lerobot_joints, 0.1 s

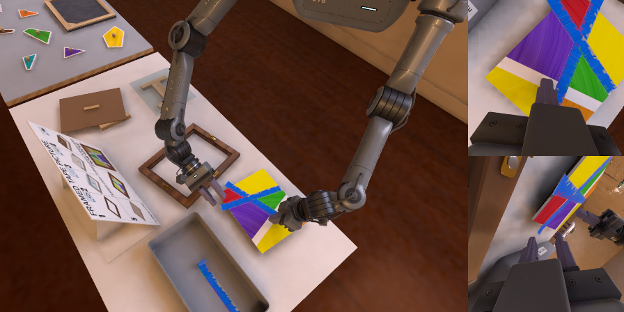R joints 28 38 -58 53 -34 32 -119, 507 -222 54, 35 79 -50, -52 61 60, 33. L joints 31 -8 -5 37 -49 -56 -42, 517 -22 48, -3 -50 -87, -100 7 0, 0. Torso joints 564. Base. Camera 970 -59 960, -58 -15 -80, -30 95 4
{"right_j1.pos": 28.3, "right_j2.pos": 38.1, "right_j3.pos": -57.9, "right_j4.pos": 53.4, "right_j5.pos": -34.2, "right_j6.pos": 32.3, "right_j7.pos": -119.3, "right_grip.pos": 35, "left_j1.pos": 30.8, "left_j2.pos": -8.3, "left_j3.pos": -4.5, "left_j4.pos": 37.2, "left_j5.pos": -49.2, "left_j6.pos": -56.0, "left_j7.pos": -41.6, "left_grip.pos": 0, "t1.pos": 564.1, "forward.pos": 0.0, "left.pos": 0.0, "turn_left.pos": 0.0}

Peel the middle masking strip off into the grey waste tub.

{"right_j1.pos": 28.5, "right_j2.pos": 37.5, "right_j3.pos": -58.1, "right_j4.pos": 52.7, "right_j5.pos": -34.1, "right_j6.pos": 32.2, "right_j7.pos": -119.3, "right_grip.pos": 35, "left_j1.pos": 30.7, "left_j2.pos": -8.2, "left_j3.pos": -4.7, "left_j4.pos": 37.0, "left_j5.pos": -49.0, "left_j6.pos": -55.8, "left_j7.pos": -41.8, "left_grip.pos": 0, "t1.pos": 564.0, "forward.pos": 0.2, "left.pos": 0.2, "turn_left.pos": 0.0}
